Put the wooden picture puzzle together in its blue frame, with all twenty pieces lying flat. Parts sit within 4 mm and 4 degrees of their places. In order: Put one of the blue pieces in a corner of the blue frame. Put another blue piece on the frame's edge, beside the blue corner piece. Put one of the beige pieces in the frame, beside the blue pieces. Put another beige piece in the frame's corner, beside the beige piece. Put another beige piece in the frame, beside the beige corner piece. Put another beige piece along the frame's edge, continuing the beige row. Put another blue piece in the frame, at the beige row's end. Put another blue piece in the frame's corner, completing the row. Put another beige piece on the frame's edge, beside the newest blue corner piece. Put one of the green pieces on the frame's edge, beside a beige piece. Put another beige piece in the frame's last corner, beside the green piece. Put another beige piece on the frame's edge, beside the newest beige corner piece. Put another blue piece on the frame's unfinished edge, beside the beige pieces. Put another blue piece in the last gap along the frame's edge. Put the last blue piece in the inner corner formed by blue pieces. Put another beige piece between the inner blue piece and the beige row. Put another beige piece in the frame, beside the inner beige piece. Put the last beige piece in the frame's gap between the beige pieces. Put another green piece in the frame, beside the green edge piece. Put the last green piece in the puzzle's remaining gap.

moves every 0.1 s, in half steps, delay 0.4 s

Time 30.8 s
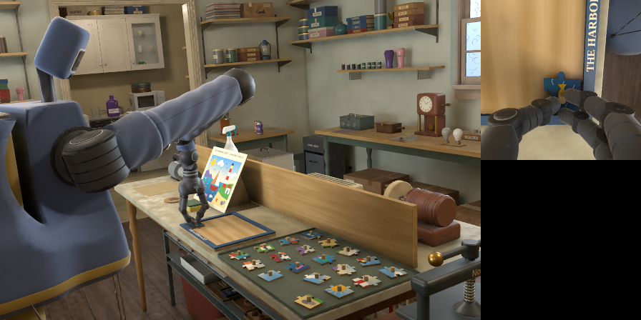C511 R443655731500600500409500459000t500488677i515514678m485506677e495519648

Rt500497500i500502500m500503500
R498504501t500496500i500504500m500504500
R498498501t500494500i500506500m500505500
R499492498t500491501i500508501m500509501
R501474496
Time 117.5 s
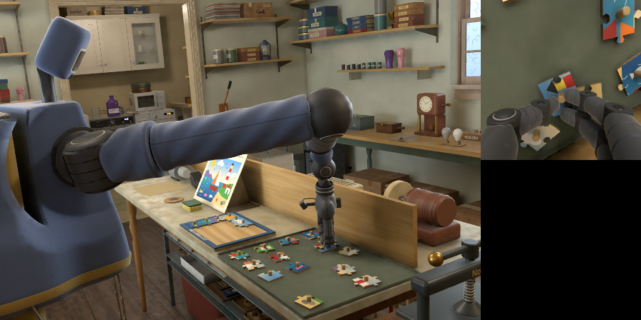C511 R565655643504599514508486599001t500487676i515513678m485508677e546532531

R498488501
hold
R496496501
hold
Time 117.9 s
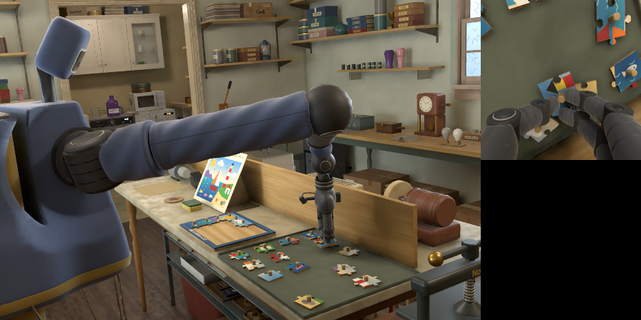C511 R564650643504599514509486599001t500487677i515513678m485508677e546530530

hold
R493478504
R487458512498496501500
R467442530496482501500
R448438552496466501500e496462551
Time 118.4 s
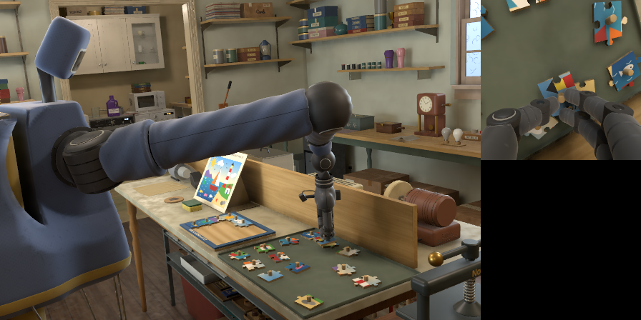C511 R564649643504599514509486599002t500487677i515513678m485508677e546529530

R432446574496450499500e494458574
R419460586496438499500e492464596
R417476588496430499500e490472601
R421488585496428499500e486476602
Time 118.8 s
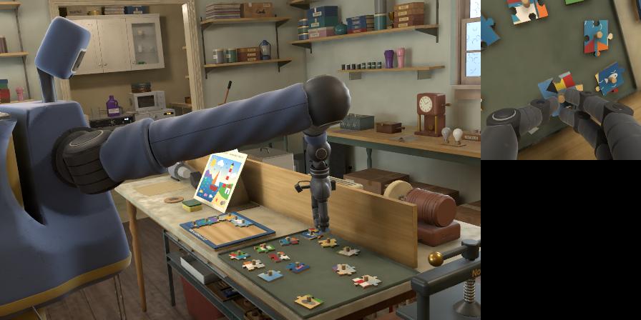C511 R560640648502599513499487599002t500487677i515513678m485508677e545525533

R421496581496430501500t500503498e482482605
R421498579498430499500t500504498i500495498e479484602
R421500579499428498500m500499500e474484603
R417504580498428499500t500504499e467486609
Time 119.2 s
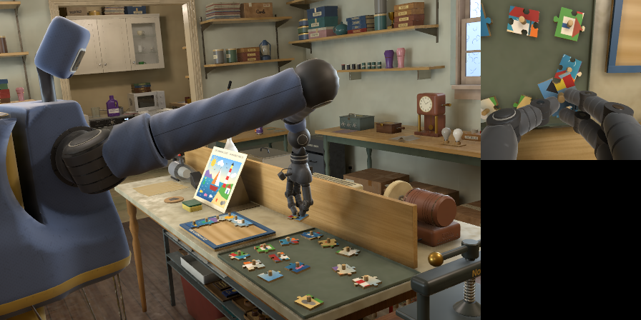C511 R543633667497600509453491588002t500487677i515513678m485508677e543516552

R412512586497428497500e461492617
R410522586499432496500e457498617
R415534581499442496500e456508608
R423544572501454498500e459518597
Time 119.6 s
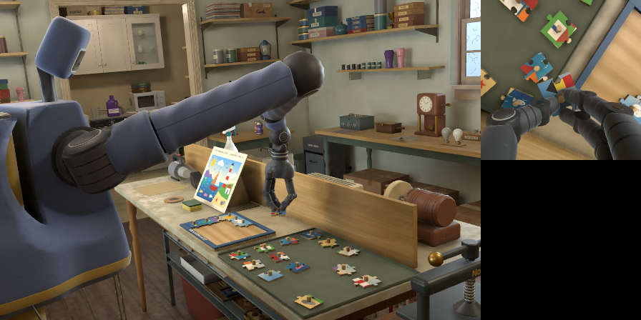C511 R526633685494600505414493550001t500487676i515513678m485508677e538511575

R440550553501474498500
R460548534501490498500
R478540519
R490530507
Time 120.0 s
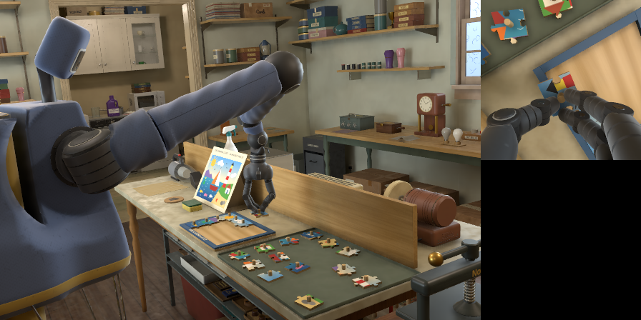C511 R507640703496600500400496504001t500487676i515513678m485507677e528509601

R494516502
Rt500502499i500496498m500501500
R498496501
Ri500496499
